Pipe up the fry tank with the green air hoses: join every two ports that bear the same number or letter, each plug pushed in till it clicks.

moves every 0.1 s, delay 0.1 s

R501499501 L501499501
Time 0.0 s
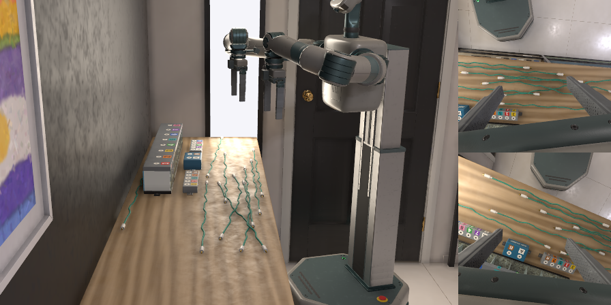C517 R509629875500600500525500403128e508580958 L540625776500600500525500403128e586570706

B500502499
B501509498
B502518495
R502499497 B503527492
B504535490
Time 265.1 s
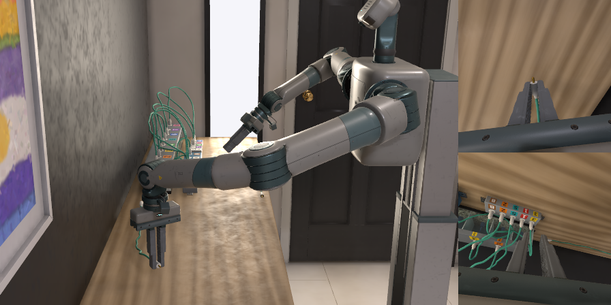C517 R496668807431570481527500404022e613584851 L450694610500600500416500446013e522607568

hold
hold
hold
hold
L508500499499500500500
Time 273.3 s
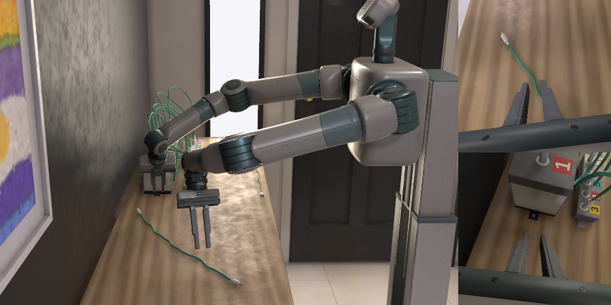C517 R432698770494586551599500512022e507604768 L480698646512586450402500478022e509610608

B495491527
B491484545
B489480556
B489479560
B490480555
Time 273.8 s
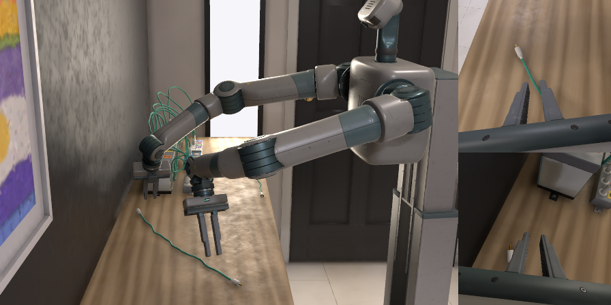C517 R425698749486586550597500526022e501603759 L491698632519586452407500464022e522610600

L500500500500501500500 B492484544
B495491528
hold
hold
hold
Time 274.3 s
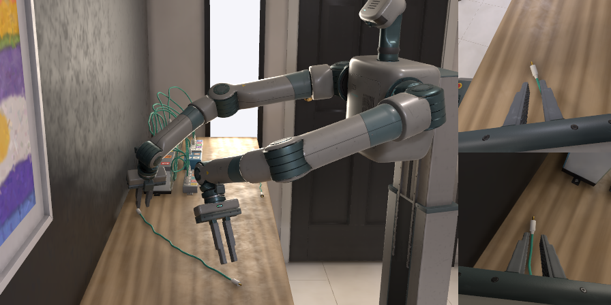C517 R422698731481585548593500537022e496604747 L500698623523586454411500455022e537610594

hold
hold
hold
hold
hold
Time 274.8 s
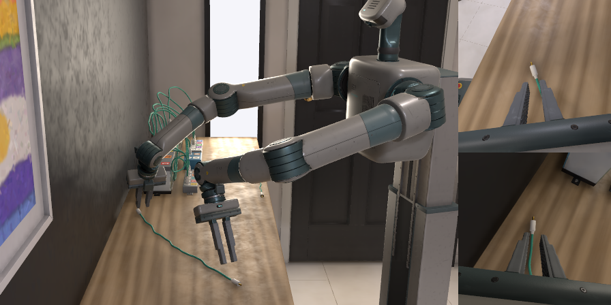C517 R422698731481586548593500537022e496604747 L500698623523586454411500455022e537610594

hold
R498503506502499501500 L504503493498496499500
R495508512504497502500 L507507486496492498500
R491515519507495503500 L511514477494487497500
R489519522508495503500 L513518473493485496500
R490520519507496503500 L512519476494487497500
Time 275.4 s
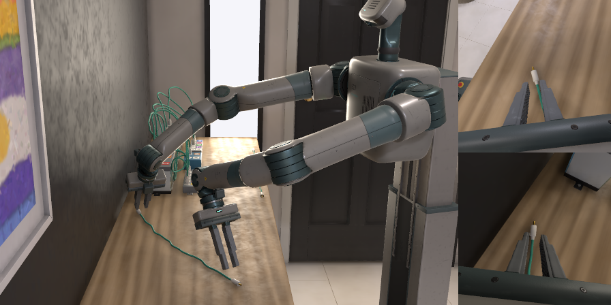C517 R420700734478583551592500539022e496606747 L502700620528583453414500449022e537612594

R494517513 L510518483
R498513507 L506514490498496499500
R500508504 L504511495
hold
hold
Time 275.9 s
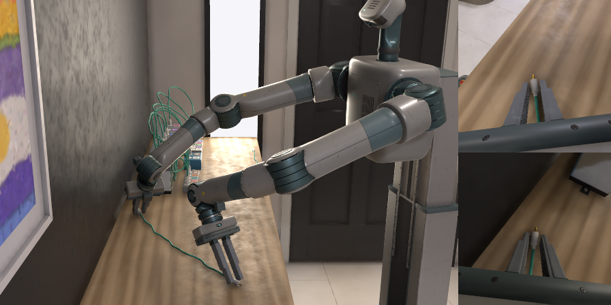C517 R417707739475580555591500542022e498613744 L505707613537580452421500439022e539618594

hold
hold
R502500500500499500478 L501500500500500500478
hold
hold
hold
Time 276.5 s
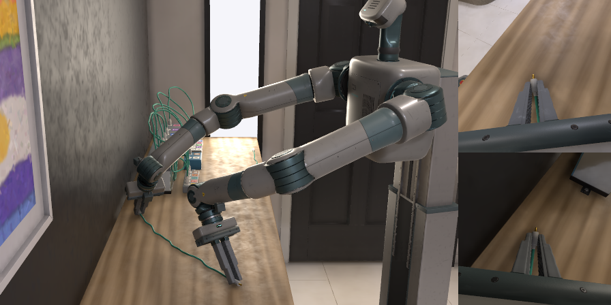C517 R417708740474580555590500543012e498613744 L505708613537580452421500439012e539618594

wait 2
R502496499499500500500 L500496500501500501500
R503490498497500499500 L500491501503500502500
R503480497491501496500 L499480503508500506500
R504469496485501493500 L498470504513500510500
R505459495480500491500e494467536 L498460505518500514500e517470449
R508455494478500490500 L501455505520500514500
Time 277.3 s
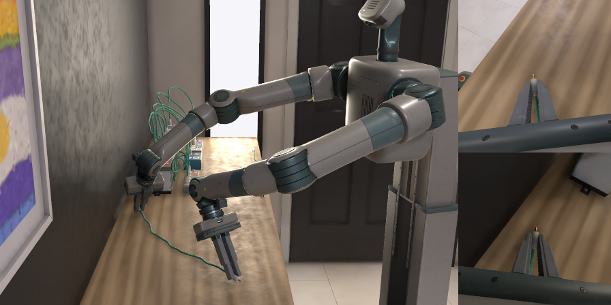C517 R417704739477584549591500542012e497608749 L504703613532585458421500439012e541615588

R524462494482500492500 L515457506519500514500
R543474496487500494500 L531462506518500512500
R557485497492500496500 L543467506516500511500
R564489498494500497500e510481550 L547470506515500510500
R566490498495500497500 L540476505512500508500
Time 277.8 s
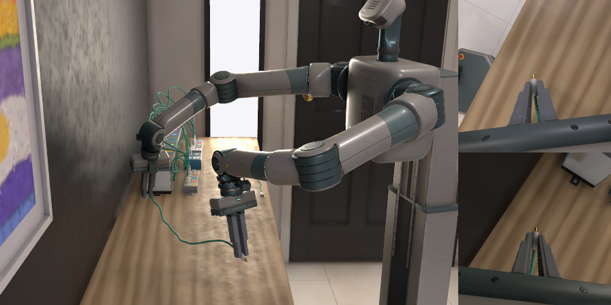C517 R428691737486595529590501543012e497595772 L511687616514597481421499439012e554605564

R567491499495500497500 L530483503509500506500
R567492499495500497500 L518491502
R566493499495500496500
R566492499495501496500
R566492499496501496500e513494529
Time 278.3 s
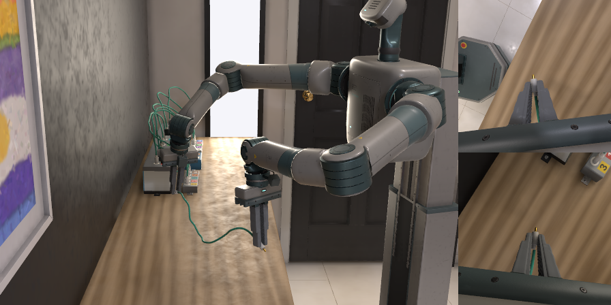C517 R454687736488597521590501543012e502590790 L522681617506600492421500439012e566603553

R566491499496501497500 L501499500
R567491498496500497500
R567491498495500497500
R566492498495500497500
R564492499495500497500e512498519
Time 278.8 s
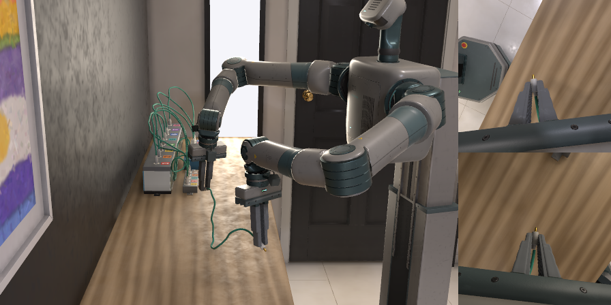C517 R480684736492599515590501543012e508588803 L522681617506600492421500439012e566603553

R561493499496500497500e510499515
R550494499497500497500
R537496499498500498500
R521497499
hold
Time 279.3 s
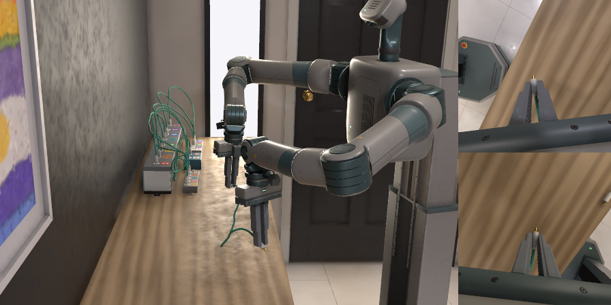C517 R502681736495599510590500543012e512588810 L522681617506600492421500439012e566603553

hold
R502499500
hold
hold
hold
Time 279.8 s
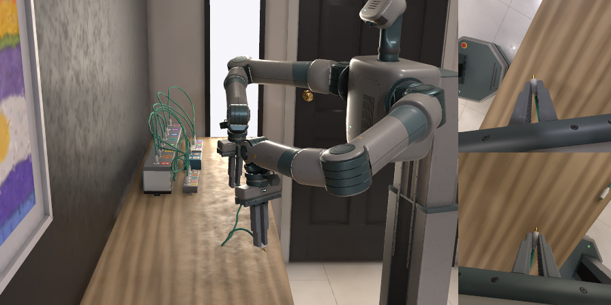C517 R504681736496599510590500543012e513588810 L522681617506600492421500439012e566603553

B500498499
B500492496
B499484492
R500500502499500500500 B498475487
B497468483
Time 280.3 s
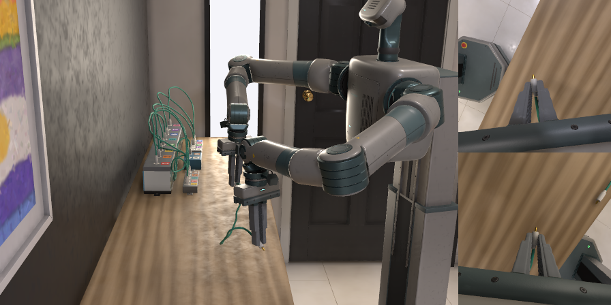C517 R504681738496599510591500542012e513588815 L521681619506600493420500440012e563603557

R501500504 B497460479
B497454476
B496448472
B495443470
B494438467
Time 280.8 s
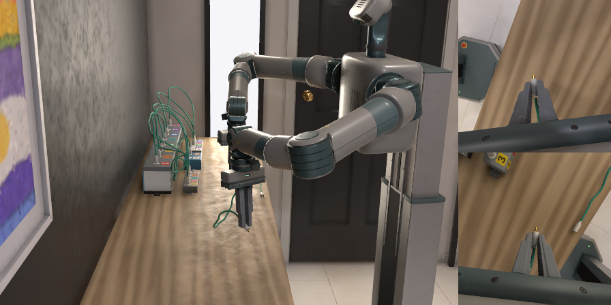C517 R504681773497599510594500534012e520588847 L511681653505600492415500447012e548603585

B494434465
B494432463
B494430463
B493429462
B493428462
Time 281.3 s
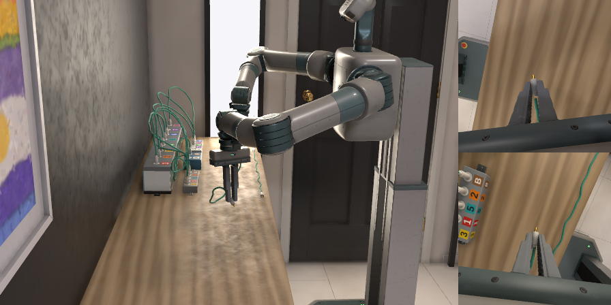C517 R510681825498599510598500521012e536588896 L501681706504600491409500458012e529603633

B494429462
B494431463
B494435465
B495438467
B495442469
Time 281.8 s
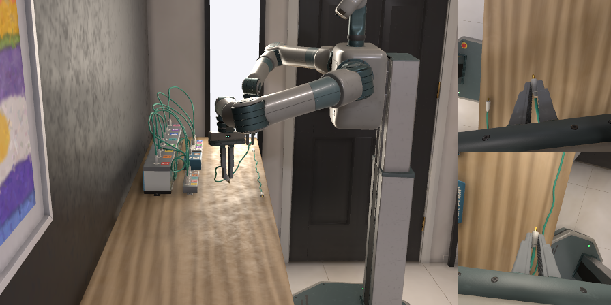C517 R523681874499600510600500509012e559588945 L498681757503599490405500470012e516603686

B495447472
B496454476
B497460479
B498467482
B499475486
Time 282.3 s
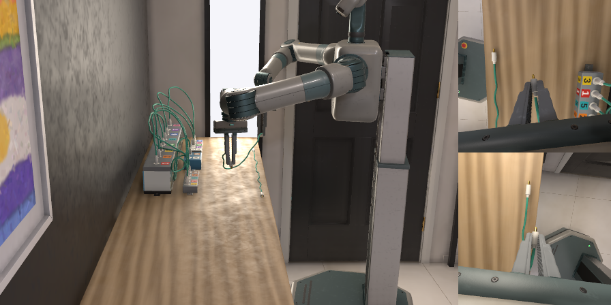C517 R539681916500600510600500498012e580588978 L501681802502599490402500481012e511603724

B499483491
B499491495
hold
hold
hold
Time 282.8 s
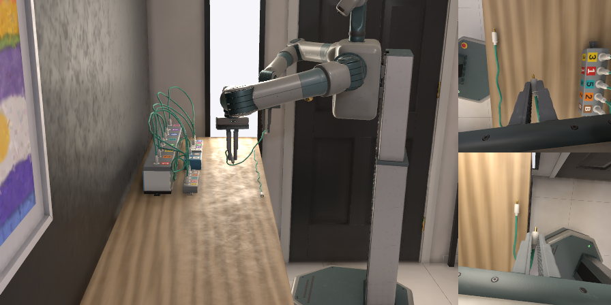C517 R544681927500600510600500494012e587588988 L503681814501599490401500484012e510603736

hold
hold
hold
hold
hold
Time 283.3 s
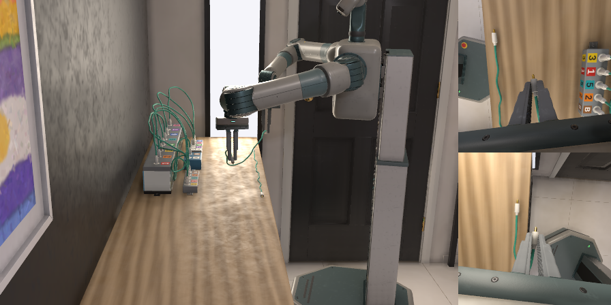C517 R544681926501599510600500494012e587588988 L503681814501600490401500484012e510603736

hold
hold
hold
hold
R498498499498502500500 L499499504502499500500
R494497498496504501500 L498500509505497501500
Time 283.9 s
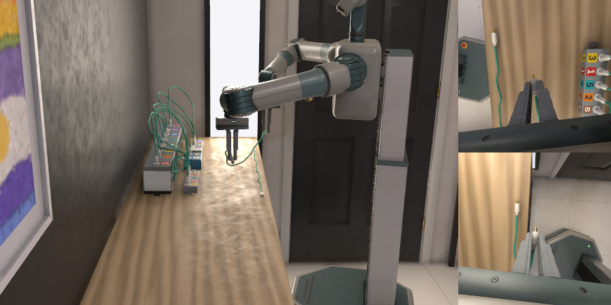C517 R544681926501599510600500494012e587588988 L503681814501600490401500484012e510603736

R486495497493509501500 L494500518509494502500
R480493496489513502500 L491501526512491503500
R475492495487516503500 L488501534515488504500
R472491495485518504500 L487502537517487504500
R470490495485518505500 L486501539518487505500
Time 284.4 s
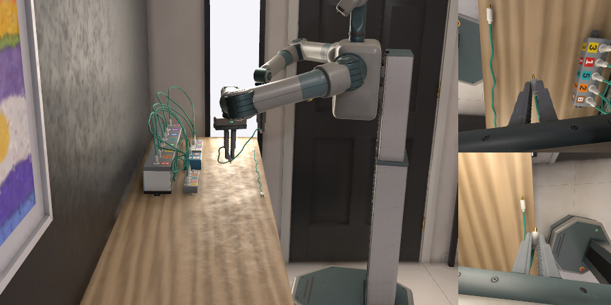C517 R537679925499600498598500479012e589588989 L499682823499600504404500474012e511605736

R469489495485519505500 L486500540519487506500
R468489496485519506500 L485500540519487507500
R467489496485519507500 L485500540518486508500
R467490496486518508500 L484500539517486509500
R467491496486518509500e508505503 L484500539517486509500e503520508
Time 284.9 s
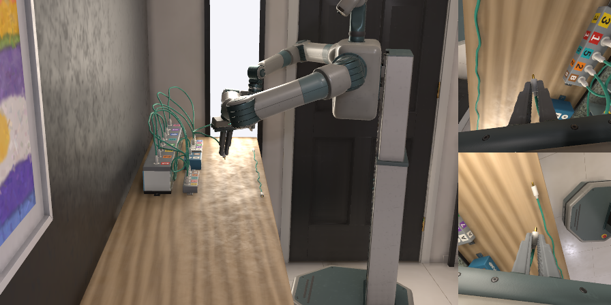C517 R525675923491597480590500457012e594590991 L493682837488596525409500458012e512613736

R466492497487519510500 L483499539517487510500
R466493497487519510500 L483498538517487511500
R466493497488519511500 L483498537516486511500
R466492497488519511500 L483498536516486512500
R465492498489519512500 L482499535515486512500
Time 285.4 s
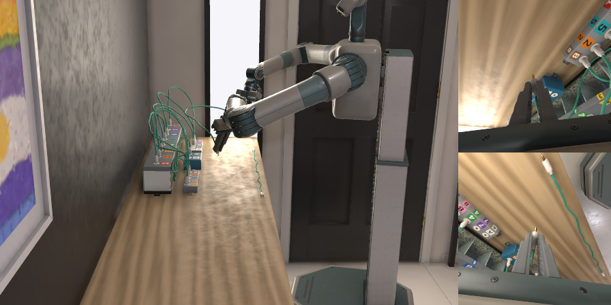C517 R511673922472590467576500435012e598592992 L486682853469586542419500441012e514622740

R465493499490519512500 L479501532515486513500
R465492499491518513500 L476503527514486513500
R465492499491518514500 L472505522514487514500
R466492499492518514500 L469507516513487514500e516536516
R466491500492519515500 L466509512512488514500e516533516
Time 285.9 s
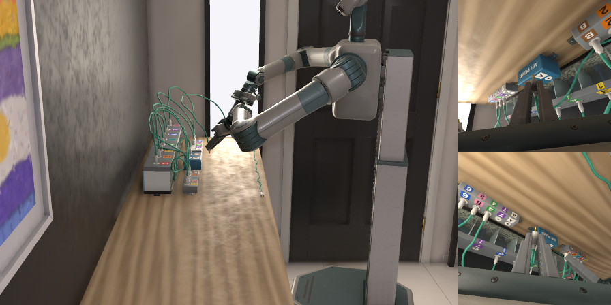C517 R497670922449579465556500417012e599597992 L477683866447569549432500426012e518637748

R466491500493519515500 L465509509509489512500
R466491500494519515500 L464509509507491510500
R467491501495518515500e492535489 L465508508
R469491501495517515500e492535488 L466507508
R475492502497514513500 L473505506501499502500
